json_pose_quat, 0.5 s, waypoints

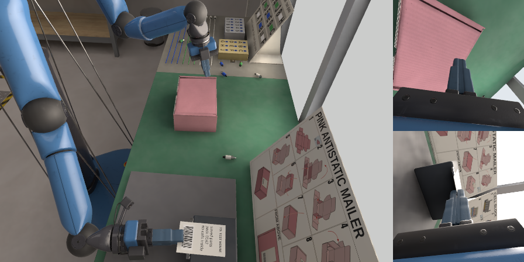R 513 -553 84, 99 13 -3, 3 0 100, 0. L 546 50 154, 20 0 -98, 94 29 19, 0. Base. Camera 569 -814 731, -5 69 -72, 100 8 1
{"right": {"position": [0.513, -0.553, 0.084], "rotation": [0.457, 0.475, 0.540, 0.523], "gripper": 0.000}, "left": {"position": [0.546, 0.050, 0.154], "rotation": [0.080, 0.591, 0.800, 0.061], "gripper": 0.000}, "base": [0.000, 0.000, 0.000]}

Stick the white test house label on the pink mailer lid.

{"right": {"position": [0.501, -0.553, 0.117], "rotation": [0.456, 0.477, 0.541, 0.522]}, "left": {"position": [0.546, 0.049, 0.154]}}
